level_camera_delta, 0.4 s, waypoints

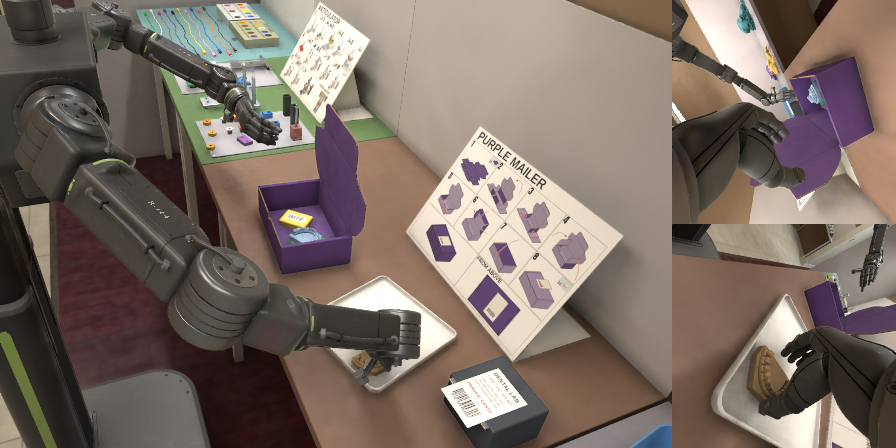R 116 780 671, 30 93 20, -57 1 82, 61, tips 13 2 105, 18 76 105, 3 76 106, -11 77 102, -23 78 91. L -111 637 1216, 93 35 -13, 14 0 99, 44, tips 13 -11 105, 18 -67 105, 3 -68 106, -11 -69 102, -23 -69 92. Base. Camera 807, 4 59 80, 100 -6 0

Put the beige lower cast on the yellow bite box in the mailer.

R503510496500500500500t500499500i500501500m500500500r500500500l500501500 L500500500500500500501t500500500m500500500r500500500l500500500 B500500500
